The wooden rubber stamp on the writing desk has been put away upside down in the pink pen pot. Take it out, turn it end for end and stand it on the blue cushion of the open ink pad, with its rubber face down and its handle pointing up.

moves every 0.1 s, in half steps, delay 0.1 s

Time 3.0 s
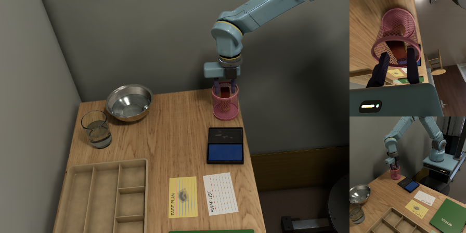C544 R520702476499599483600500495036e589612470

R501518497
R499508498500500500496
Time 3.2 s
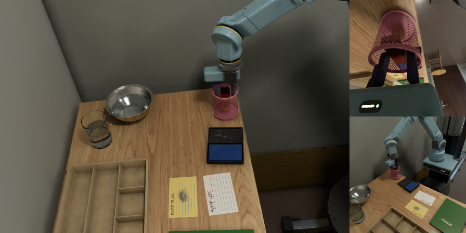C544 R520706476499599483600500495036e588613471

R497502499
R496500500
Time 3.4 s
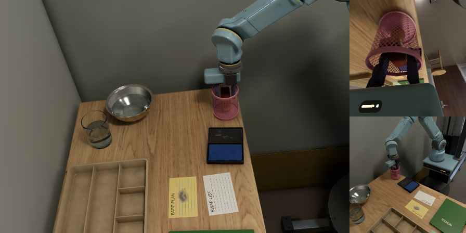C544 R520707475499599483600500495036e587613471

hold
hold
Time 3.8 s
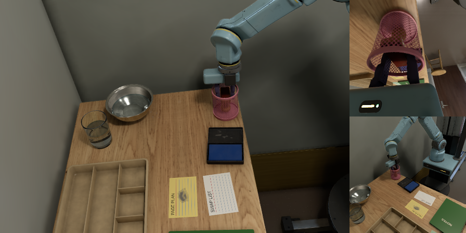C544 R519707475499599483600500495032e587613471

hold
hold
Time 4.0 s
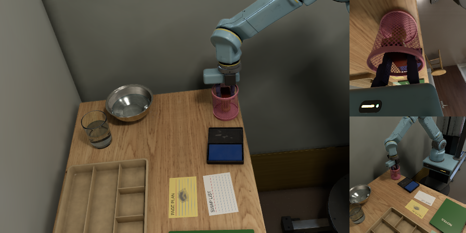C544 R519707475499599483600500495029e587613471

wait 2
R500494500
R500484500
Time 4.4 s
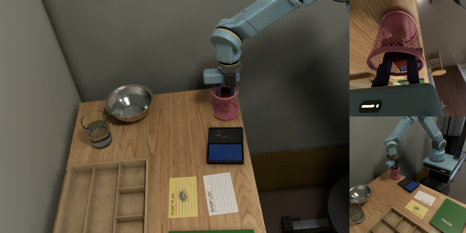C544 R519707475499599483600500495029e587613471

R500460500
R500440500
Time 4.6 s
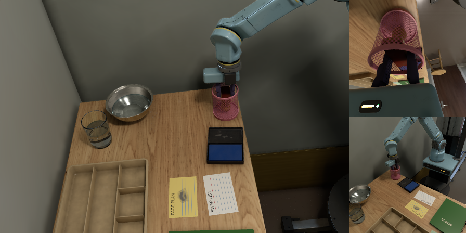C544 R519705475499599483600500495029e587613470

R499424498504500500500
R497420493512498501500
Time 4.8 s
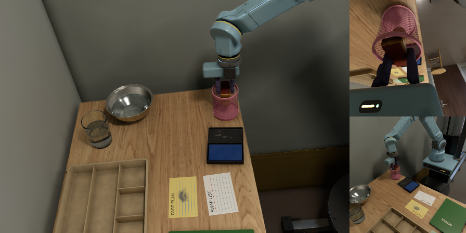C544 R519699475499599483600500495029e590611470

R493422481523498502500
R486434471531498500500
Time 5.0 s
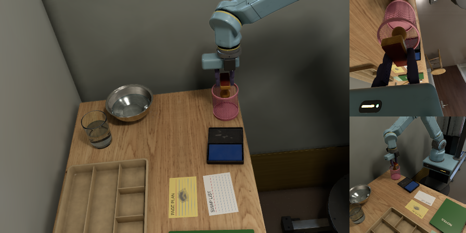C544 R519690475499599487600501496029e593608467

R475458457538496500500
R465482450538496501500
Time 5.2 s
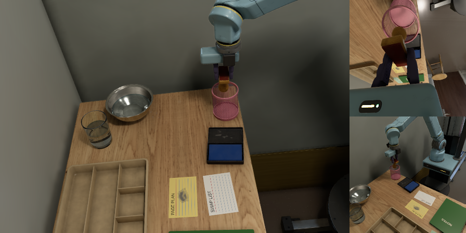C544 R518683472498600498600502496029e595606462

R459498442538498501500
R458506440538498501500
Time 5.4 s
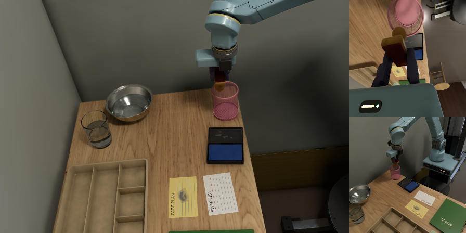C544 R514680466498599513600502498029e593607455

R456510437540496501500
R457512439538496500500
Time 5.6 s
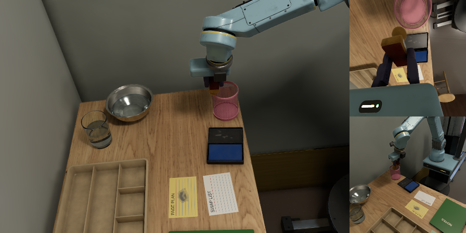C544 R509681460497596526600503499029e589609448

R456522441538498500500
R457532443538498500500
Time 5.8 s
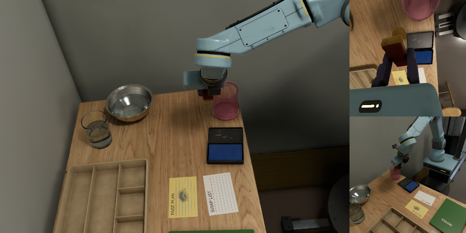C544 R505682453497592540600503501029e584614441

R456548441539496499500
R457562443538496500500
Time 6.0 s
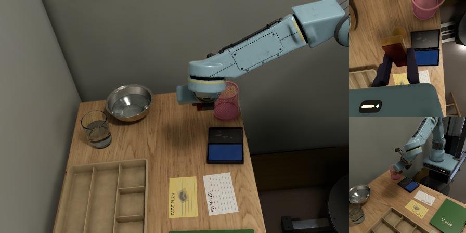C544 R500685447497585553600503501029e579620432

R459574447538498500500
R462578454538498500500
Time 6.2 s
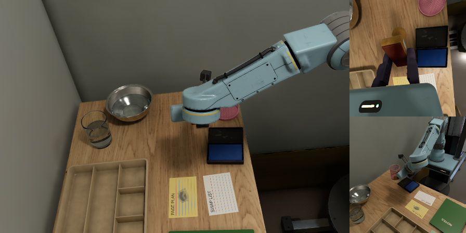C544 R495692441496577564600502503029e573629424

R470580461539498499500
R480574472538498500500
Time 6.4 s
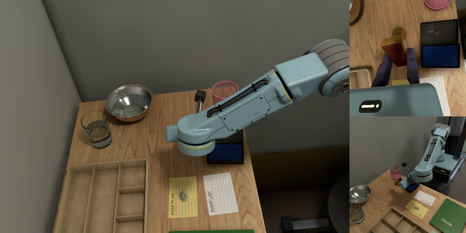C544 R491700436496567574600502504029e568641415

R490558483529498500500
R496544491520498499500
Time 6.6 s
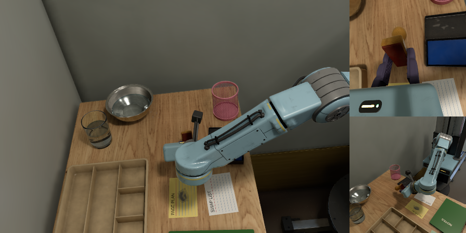C544 R489709432496555583600501504029e565653409

R499526498511500499500
R500512500504500500500
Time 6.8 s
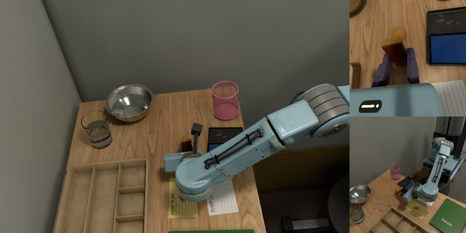C544 R488714431496549587600500505029e564659406

hold
hold
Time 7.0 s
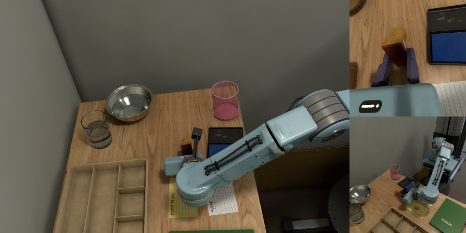C544 R488715431496547588600500505029e563661405

hold
R501502502503500501500
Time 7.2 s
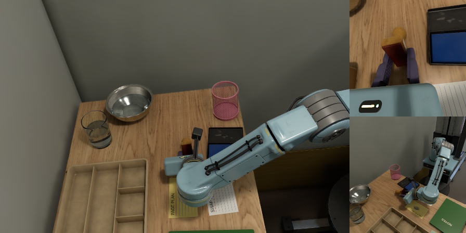C544 R488715431496547588600500505029e563661405

R501504502507500501500
R500508500506500499500
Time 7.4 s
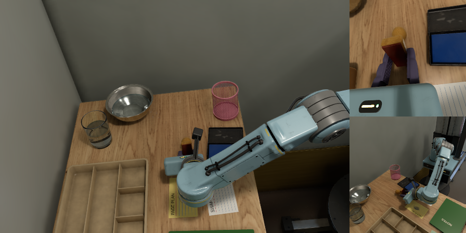C544 R488715432495546589600500505029e563661405

R499508498
R500506500
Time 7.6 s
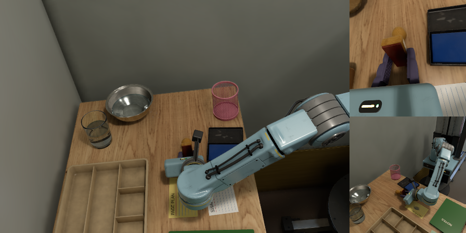C544 R488717431496544590600500505029e563663404

R500508500
R500508500
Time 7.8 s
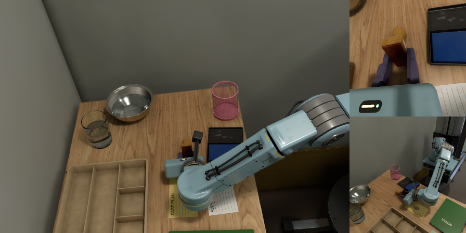C544 R488717431496544590600500505029e563663404

R500508500
R500500500
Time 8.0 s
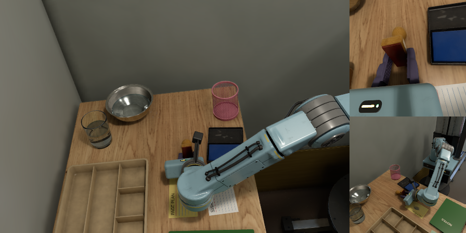C544 R488718431496544590600500505029e563664404

hold
hold
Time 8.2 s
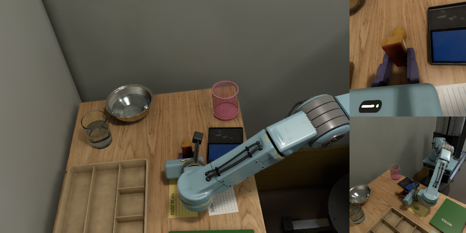C544 R488718431496544590600500505029e563664404

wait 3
R500500500500500500514
hold
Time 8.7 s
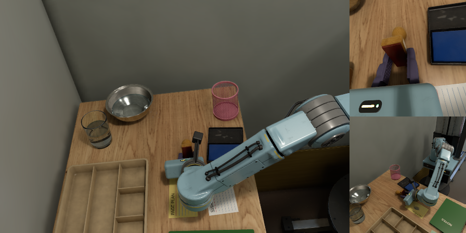C544 R488718431496544590600500505029e563664404

hold
hold
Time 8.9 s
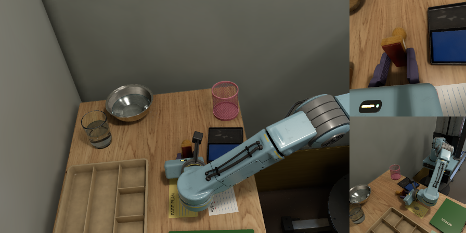C544 R488718431496544590600500505039e563664404

hold
R503500501
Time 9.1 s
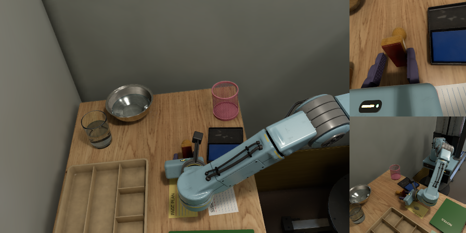C544 R488718431496544590600500505043e563664404

R507500501494500501500
R509500500482500500500
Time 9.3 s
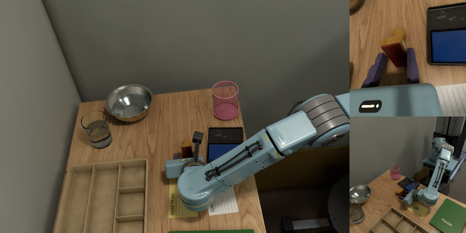C544 R488718432496544590600500505043e563663404

R507498501471500499500
R504500503465500497500
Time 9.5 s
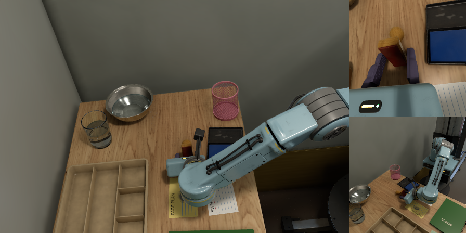C544 R489718431496552586600500505043e564660405

R503500501462500499500
R500500500462500499500
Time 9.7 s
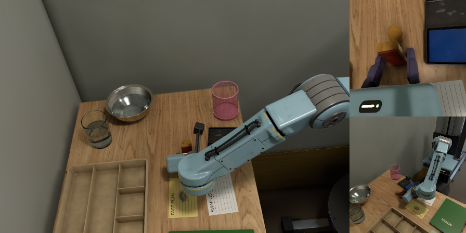C544 R490718432496563578600500505043e564654410

R500498500462500499500
R501500502462502499500
